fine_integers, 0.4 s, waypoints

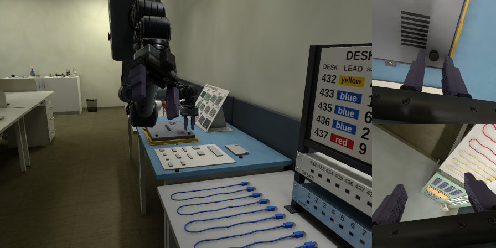R -14 -704 388, -10 -66 -74, 75 43 -49, 94. L 325 198 77, 0 0 -100, 100 0 0, 30. Base. Camera -108 -1260 490, 26 93 -25, 96 -27 1
-1379,-70402,38751,11954,24743,-10155,9400,32505,19798,7701,-22234,-22157,-60,2992,0,0,0

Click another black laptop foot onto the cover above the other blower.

-1362,-70636,38910,11950,24725,-10174,9400,32542,19508,7662,-22244,-22170,-38,2992,1459,-7644,0
